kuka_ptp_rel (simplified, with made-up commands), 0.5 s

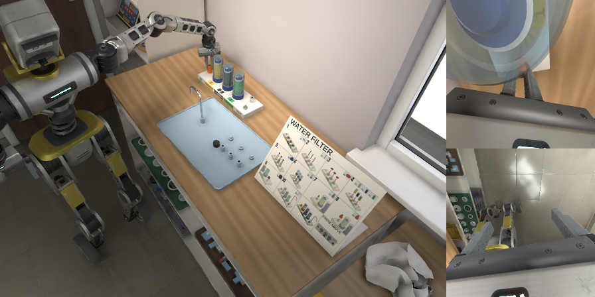R joints -12 112 32 132 -61 89 -129, 288 -283 298, 0 0 -100, 0 -100 0, 110. L joints 79 104 -123 40 -53 66 -110, 51 779 73, 0 0 -100, -59 -80 0, 15. Torso joints 452. Base. Camera 1129 -305 1111, -45 50 -74, 74 67 0

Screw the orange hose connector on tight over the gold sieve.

R: PTP_REL {A1 0.03, A2 0.15, A3 0.11, A4 -0.04, A5 0.17, A6 0.01, A7 0.03}
L: PTP_REL {A1 2.13, A2 0.00, A3 -0.71, A4 -0.62, A5 -1.30, A6 0.73, A7 -2.21}
L: GRIP(30.2)
